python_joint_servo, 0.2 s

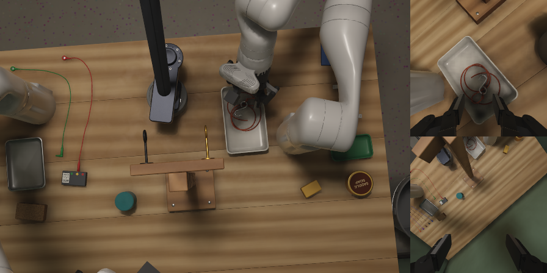R joints 52 26 9 39 -5 114 101, 376 25 484, 0 1 -100, 55 83 1, 85. L joints 5 -95 -58 143 -52 97 -7, -18 197 73, 36 3 -93, -43 -88 -19, 47. Camera 178 128 1112, -8 -2 -100, -12 99 -1
right.servo_j([0.901, 0.458, 0.156, 0.688, -0.086, 1.993, 1.762])
right.gripper.move(0.085)
left.servo_j([0.084, -1.657, -1.013, 2.494, -0.909, 1.685, -0.120])
left.gripper.move(0.047)

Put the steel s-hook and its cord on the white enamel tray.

left.servo_j([0.121, -1.577, -0.932, 2.405, -0.786, 1.723, -0.181])
left.gripper.move(0.085)
